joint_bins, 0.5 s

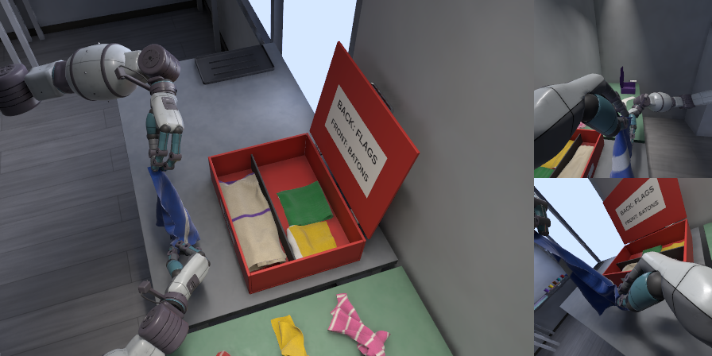R joints 71 37 -38 92 95 -46 32, 812 -41 181, -19 89 -40, 98 22 1, 0, tips 19 49 154, 31 63 155, 5 63 154. L joints 115 34 -68 65 139 -78 -31, 818 74 398, -42 -48 -77, -37 87 -34, 0, tips 21 -52 151, 30 -69 154, 6 -70 152. Torso joints 406. Base. Camera 838 -705 1254, 20 59 -78, 95 -32 0

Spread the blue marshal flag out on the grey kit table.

130 133 125 134 118 129 134 0 128 128 128 128 128 128 128 128 128 126 133 129 135 128 135 132 0 128 128 128 128 128 128 128 128 128 128 128 128 128
